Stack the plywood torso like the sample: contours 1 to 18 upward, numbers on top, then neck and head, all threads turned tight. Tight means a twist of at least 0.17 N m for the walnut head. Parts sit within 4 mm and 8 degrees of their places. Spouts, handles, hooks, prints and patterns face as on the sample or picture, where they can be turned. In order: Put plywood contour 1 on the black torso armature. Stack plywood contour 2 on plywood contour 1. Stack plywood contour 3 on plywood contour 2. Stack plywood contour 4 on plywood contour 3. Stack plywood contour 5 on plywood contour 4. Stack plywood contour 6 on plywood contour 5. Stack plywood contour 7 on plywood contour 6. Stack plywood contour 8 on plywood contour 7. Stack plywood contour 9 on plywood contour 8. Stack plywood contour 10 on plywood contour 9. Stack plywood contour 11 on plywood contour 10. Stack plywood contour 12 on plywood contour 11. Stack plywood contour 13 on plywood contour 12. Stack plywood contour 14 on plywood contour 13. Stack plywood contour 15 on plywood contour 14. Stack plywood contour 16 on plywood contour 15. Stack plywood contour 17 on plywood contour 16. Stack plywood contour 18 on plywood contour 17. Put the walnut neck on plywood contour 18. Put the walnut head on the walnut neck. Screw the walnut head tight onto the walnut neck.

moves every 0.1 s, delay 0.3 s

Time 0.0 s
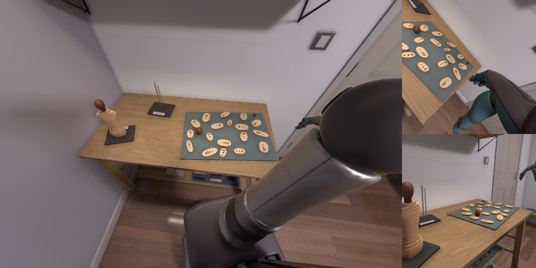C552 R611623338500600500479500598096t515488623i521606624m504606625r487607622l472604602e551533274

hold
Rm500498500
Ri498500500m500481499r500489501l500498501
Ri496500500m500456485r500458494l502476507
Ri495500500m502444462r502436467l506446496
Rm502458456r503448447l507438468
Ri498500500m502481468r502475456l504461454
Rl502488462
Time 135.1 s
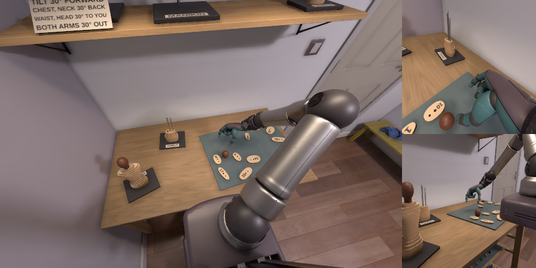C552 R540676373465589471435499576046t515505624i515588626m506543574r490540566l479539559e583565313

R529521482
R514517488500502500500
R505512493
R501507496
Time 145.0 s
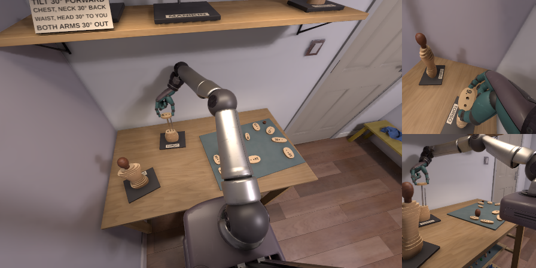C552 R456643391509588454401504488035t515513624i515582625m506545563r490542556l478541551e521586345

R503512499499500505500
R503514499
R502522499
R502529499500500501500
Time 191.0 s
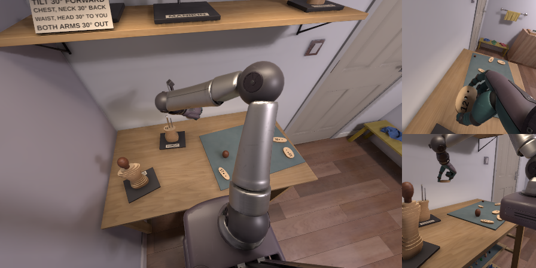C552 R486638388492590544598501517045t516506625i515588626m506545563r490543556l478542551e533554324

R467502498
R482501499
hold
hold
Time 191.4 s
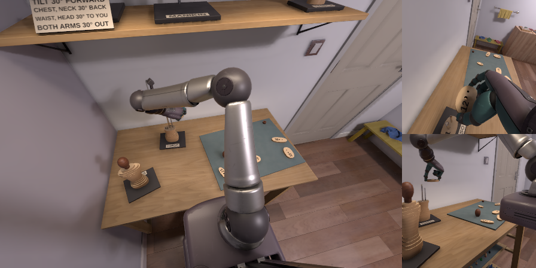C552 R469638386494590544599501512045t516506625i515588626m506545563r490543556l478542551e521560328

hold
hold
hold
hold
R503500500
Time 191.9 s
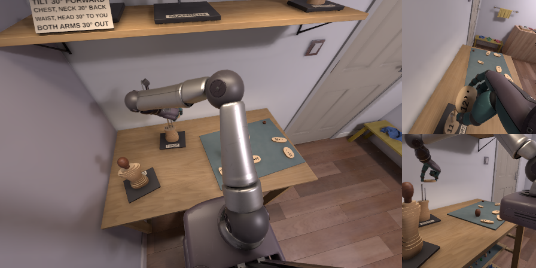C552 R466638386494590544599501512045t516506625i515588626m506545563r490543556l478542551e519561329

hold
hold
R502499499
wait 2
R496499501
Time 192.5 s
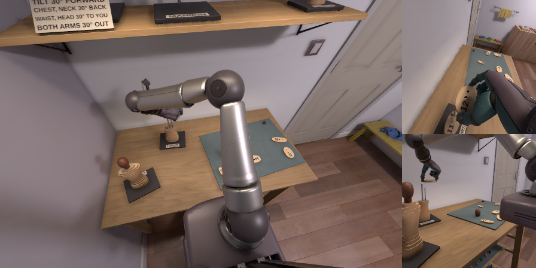C552 R467638387493590544599501512045t516506625i515588626m506545563r490543556l478542551e519561329

R491499503
R484501505500499499500
R480502506
R479503506
R481503506
R487504504
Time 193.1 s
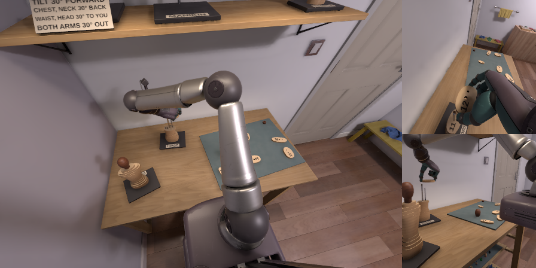C552 R464638388493590544599501512045t516506625i515588626m506545563r490543556l478542551e517562329

R493505503500500501500
R497506501500500502500
R500507500500500503500
R502507499500500504500e506504505
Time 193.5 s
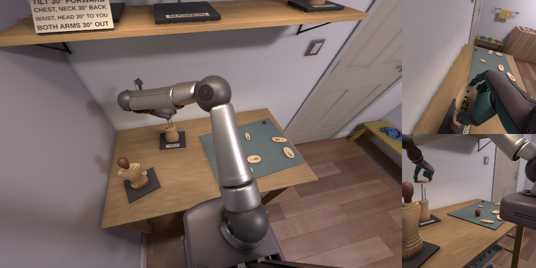C552 R458640390494590544599500513045t516506625i515588626m506545563r490543556l478542551e512566331

R503508499500500505500
R503509499
R502509499
R501510499500500498500
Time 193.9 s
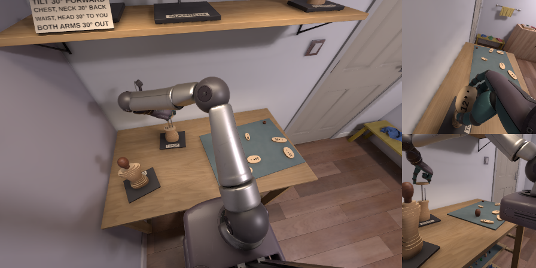C552 R457642390492590544599503513045t516506625i515587626m506545563r490543556l478542551e511567332

R500511499500500496500
R499512499500500495500
R500514499501500496500
R500521499
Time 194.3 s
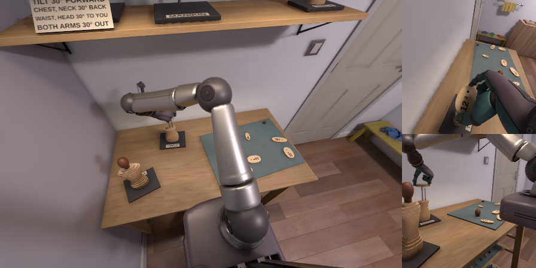C552 R457645390490589544599505513045t516506625i515587626m506545563r490543556l478542551e512569333

R501529499
R501535499
R501537500
R501533499
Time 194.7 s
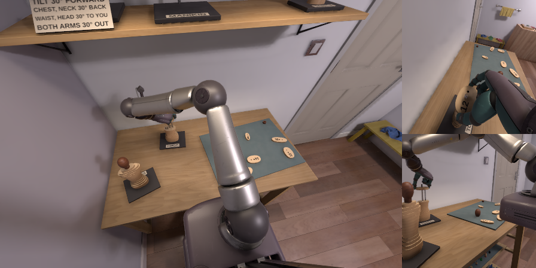C552 R457650390494590544599501513045t516506625i515587626m506545563r490543556l478542551e509572334

R501527499t500514500i501487500
R501518499t500505500i500496500
R501511499t500499500i500501500
Rt500497500i500503500
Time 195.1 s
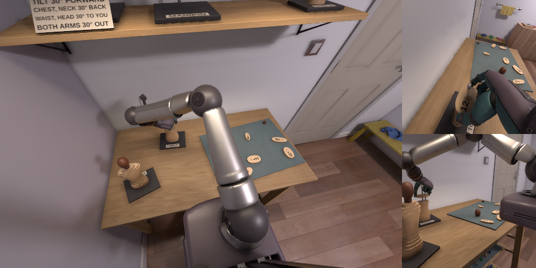C552 R457661390494590544599500513045t516506625i515587626m506545563r490543556l478542551e507577337

Rt500495500i500505500
Rt500486499i500514499m500499505r500498504l500498504
Rt500488499i500512499m500498507l500499503
Rt499492499i500507499m500498508r500498507l501498506
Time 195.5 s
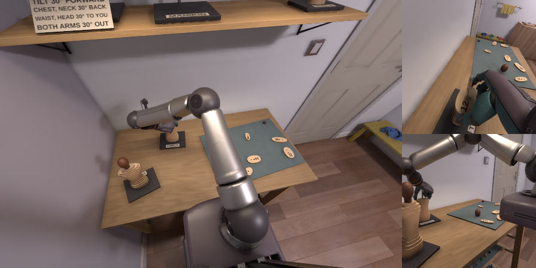C552 R457666390494589544599500513048t516504625i515589625m506545563r490543556l478542551e506580338

Rt499499500m500500506r500500504l500499503
Rm500501504r500500504l500500503
Rm500501503r500500502l500500502
R502498498r500500502
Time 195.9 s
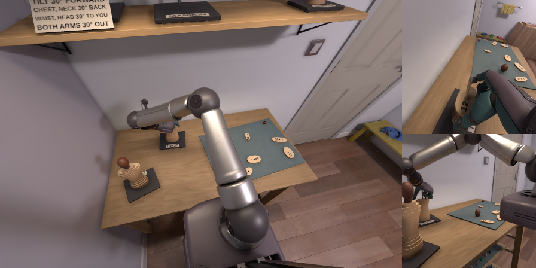C552 R456666390494589544599500513066t516491624i515602625m506543570r490541562l478540555e506580338

R504495490r500500502
R508491481500499500500l501500501
R518485472500497500500r500499501
R530482469500494500500l500500501
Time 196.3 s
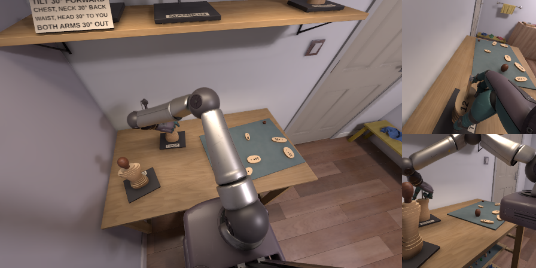C552 R457666390494590544599500513066t515492624i515602625m506544574r490541564l478540558e506580338

R547483473500491500500
R561486479499488500500t500505500i500495501
R571491487499486500500t500505501i500492502
R575496492500485500500t500504500i500496501e563464477
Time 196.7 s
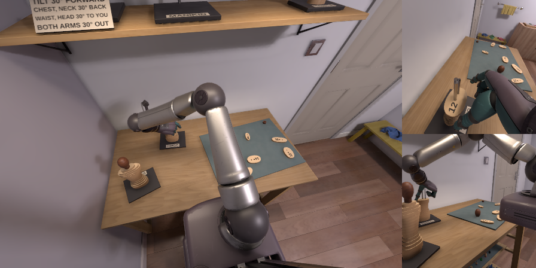C552 R462662382492589544599500517066t515492624i515602625m506544574r490540566l479540559e515570335

R577500495500484500500t500505501i500494501m500500499e562468473
R577502495500483500500t500499500i500502500m500500501e559471469
R577504495500482500500t500505501i500495501m500500499r500500499
R577505494500481500500t500498499i500503499m500500501r499500500
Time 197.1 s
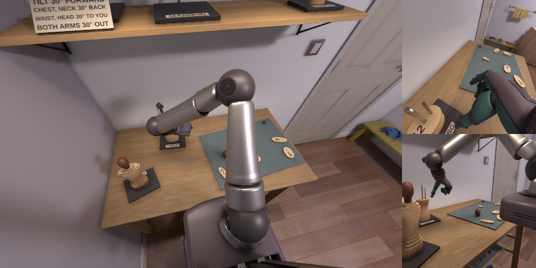C552 R483659378485589543595501532058t515497625i515596626m506544574r490540566l478540559e534557328

R577506494500480500500t500506501i500495501m500500499r500500499l501500499
R577507494500479499500t500511501i500490501m500500497r500500497l501500497e546482455
R576507494500479499500t500497499i500502499m500500501r500500501l500499501e546487456
R576508493499479500500m500500501l500500501e548493458
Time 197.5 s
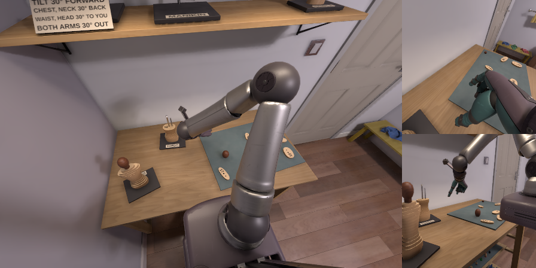C552 R507661377477589539587500550055t515499625i515594626m506544574r490540565l478540559e551549315

R575508493499478500500r500500502l500500502e552499458
R575509493500478500500
R576509493500478500500t500499500
R576509493500478500500
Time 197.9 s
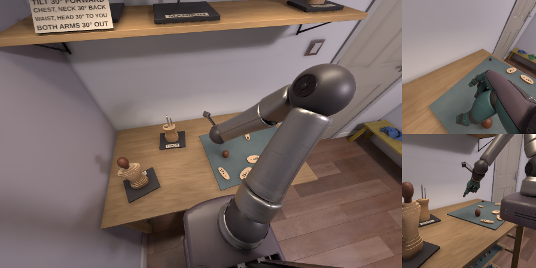C552 R528663376470589534575500567054t515500625i515593626m506544574r490540566l479539559e562546305

R577509494500478500500
R577509494501478500500
R577509494501478500500
R577509494501478500500
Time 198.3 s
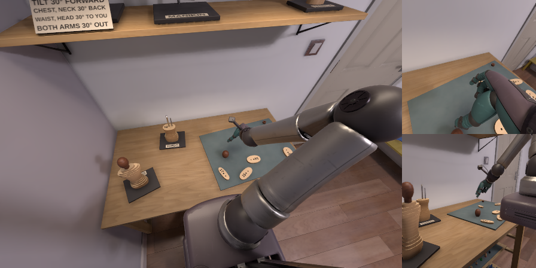C552 R554666374461589524554501584059t515496624i515597625m506544574r490540566l479539559e586552288

R576509494501479499500
R576510494500480499500e537549470
R575510494500480500500e531548480
R574510494500481500500
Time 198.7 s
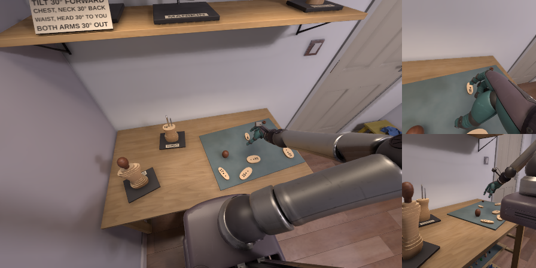C552 R578669373457589514531500595059t515496624i515597625m506544574r490540566l479539559e604567273

R573511494500482500500
R573512494500482500500
R572514495500483500500
R572516495500484500500
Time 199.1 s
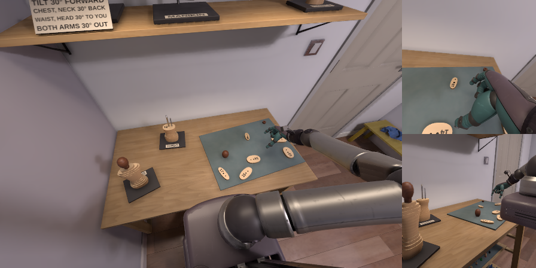C552 R602672371455589505510500599059t515496624i515597625m506544574r490540566l479539559e613582268

R570519495500486500500
R566522494500488500500
R552524494500491500500
R535523495
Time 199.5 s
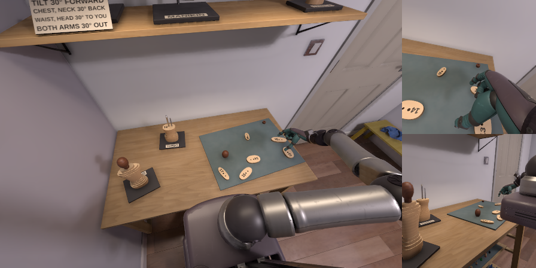C552 R622676370455589497493500600059t515496624i515597625m506544574r490540566l479539559e617594272

R519518496
R508512497
hold
hold
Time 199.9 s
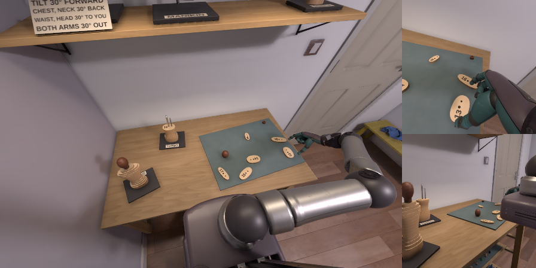C552 R640684368455589492482499598059t515496624i515597625m506544574r490540566l479539559e619609282

hold
hold
hold
hold
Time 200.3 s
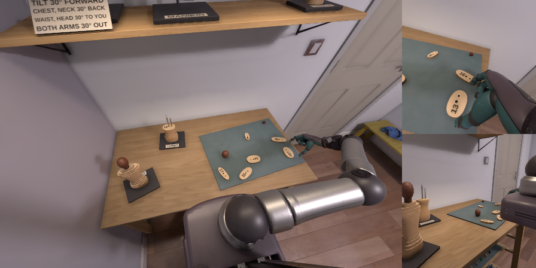C552 R643687368455589492482500598059t515496624i515597625m506544574r490540566l479539559e619612284

R498499500
hold
hold
R498499499
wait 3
R494506498
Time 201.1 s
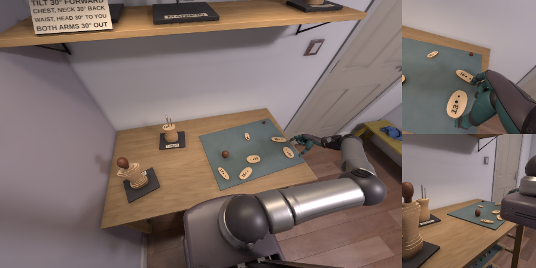C552 R642687368455589492482500598059t515496624i515597625m506544574r490540566l479539559e619612284

R488513497
R485520496
R486521496
R489520497
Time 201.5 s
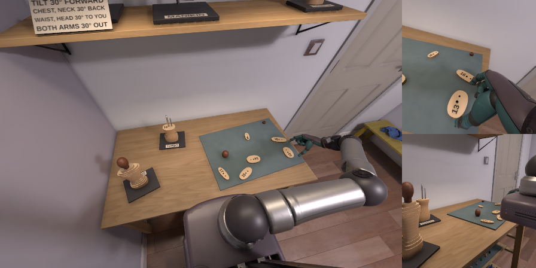C552 R641688368455589492482500598059t515496624i515597625m506544574r490540566l479539559e619612283

R493517498t500506500i500494500
R496514499t500502500i500498500
R497510499t500508501i500493501m500500499r500501499l500500499
R498506499t500505500i500495500m500500501r500501500l501500500
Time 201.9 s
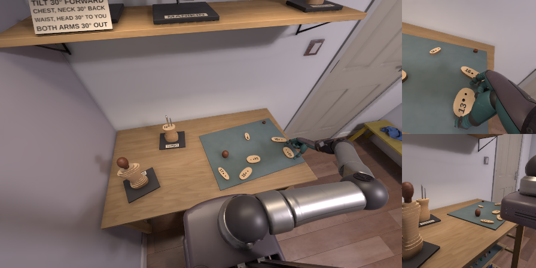C552 R637695367455589492482500598059t515496624i515597625m506544574r490540566l479539559e619613281

Rt500504500i500496500m500500501
Rt499500500i499500500l500500501
Rt500507501i500494501m500500498r500500499l500500499
Rt500514501i501486501m500500497r500500497l500500497
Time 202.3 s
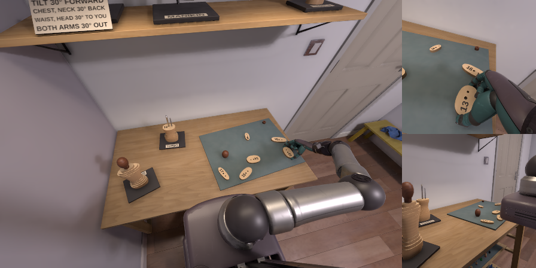C552 R637698367455589492482500598050t515502625i515590626m506544574r490541566l479539559e619615281

Rt500517500i501483500m500500497
R499496500t500517500m500500497r500500497
R499491500m500500497r500500497l501501498e501498498
R499482500m500500497l501501498e501493495
R500476499m500500497r500500497l501501498
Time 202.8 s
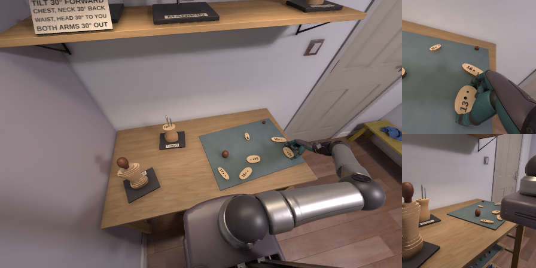C552 R637698366455589492482500598048t516503625i515589626m506544572r490541563l479539557e619615281

R499479499m500500497r500500497l500500498
hold
R499494500m500500497r500501497l500500498
hold
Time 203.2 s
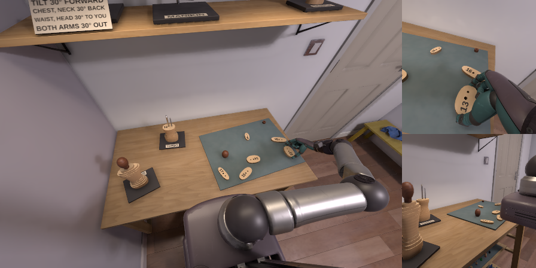C552 R637693366455589492482500598048t515503625i515589626m506544568r490541560l479540554e619612280

Rm500500497l500501498
hold
R499498499m500501498r499501499
R496492500
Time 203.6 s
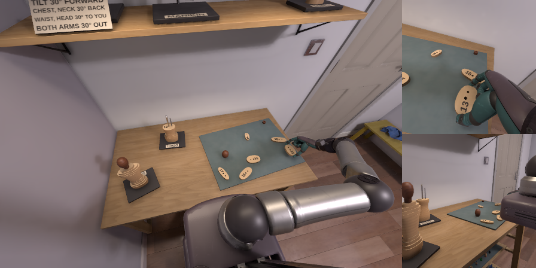C552 R637691366455589492482500598048t515503625i515589626m506544565r490541557l479540552e619611279

R490484500
R475474502500504500500
R460466503500507500500
R445464504500511500500
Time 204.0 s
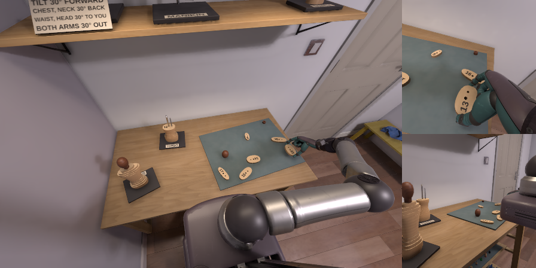C552 R636690367455589492482500598048t515503625i515589626m506545563r490542556l478541551e619610279

R437465504500514500500
R432468504500516500500
R430471504500518500500
R429474504500519500500
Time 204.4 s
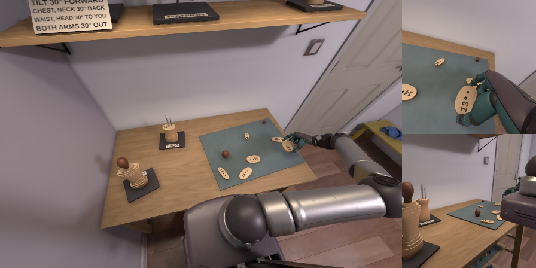C552 R626681368455589495488500599048t515503625i515589626m506545563r490542556l478541551e618599273

R428476504500520500500
R428477504500521501500
R427477504500521501500
R427478504500522500500
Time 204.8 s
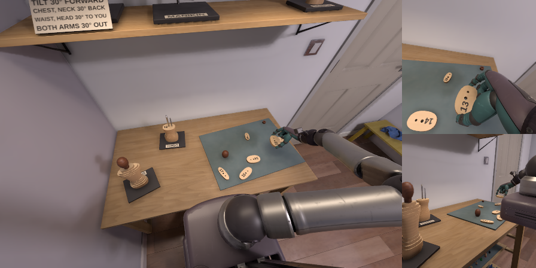C552 R605671370455589503507500600048t515503625i515589626m506545563r490542556l478541551e612581267

R427479504500523500500
R427480504500524500500
R428480504500524500500
R429479504500523500500
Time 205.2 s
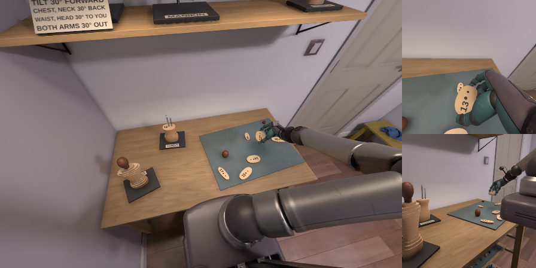C552 R582664372456589513529500596048t515503625i515589626m506545563r490542556l478541551e601563271

R431478505500523499500e410458530
R432478505501523499500e416469521
R434479504500523499500e427478514
R433480503500523500500e441487511
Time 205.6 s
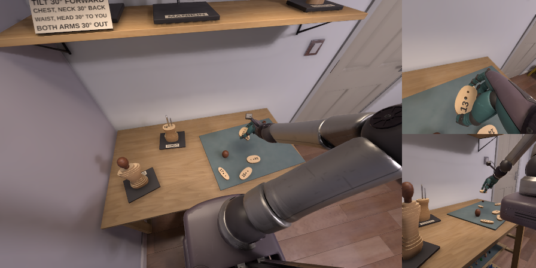C552 R559658374461589523553501585048t515503625i515589626m506545563r490542556l478541551e578545283

R430480503500523500500e453493513
R427481503499522501500e465500519
R426481503499522501500
R426482503498522501500
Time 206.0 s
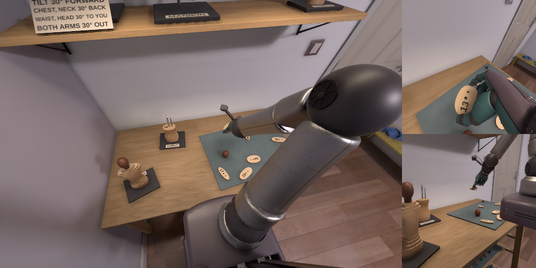C552 R536650378470589535575499566048t515503625i515589626m506545563r490542556l478541551e550536290

R426482503499521501500
R426483503499520500500
R426483503499519500500
R426485504499518500500
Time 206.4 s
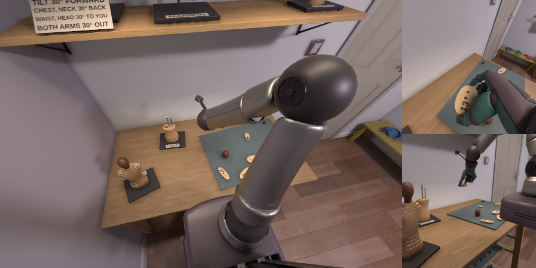C552 R516645380478589540587500549048t515503625i515589626m506545563r490542556l478541551e544537296

R426487505499517500500
R429491506500515500500
R434496507500512500500
R448499507500508500500
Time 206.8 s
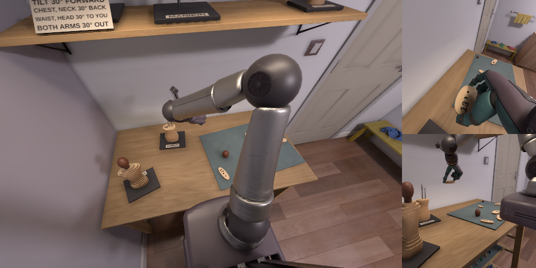C552 R493639381487589543596500529048t515503625i515589626m506545563r490542556l478541551e534543310

R463502506
R479501504
R490501502
hold
